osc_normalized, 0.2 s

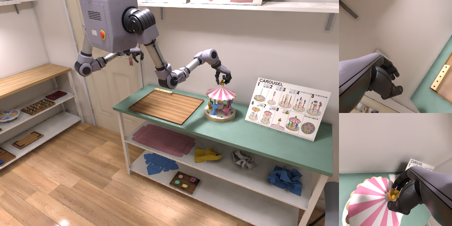R 543 -375 254, -1 -1 -100, 85 -53 -1, 35, tips 15 21 124, 23 72 125, 5 72 125, -11 40 64, -27 37 57. L 381 304 305, 36 12 -93, -93 13 -35, 25, tips 15 -27 124, 22 -67 125, 5 -67 125, -11 -40 66, -27 -37 59. Base. Camera -674 -1148 885, 58 62 -52, 71 -70 -4

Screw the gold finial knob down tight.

[0.000, 0.002, 0.000, -0.005, 0.000, 0.657, 0.26, 0.000, 0.000, 0.000, 0.000, 0.000, 0.000, 0.000, 0.000, 0.000, 0.000, 0.000, 0.000, 0.000, 0.000, 0.000, 0.000, 0.000, 0.000, 0.000, 0.000, 0.000, 0.48, 0.000, 0.000, 0.000, 0.000, 0.000, 0.000, 0.000, 0.000, 0.000, 0.000, 0.000, 0.000, 0.000, 0.000, 0.000, 0.000, 0.000, 0.000]
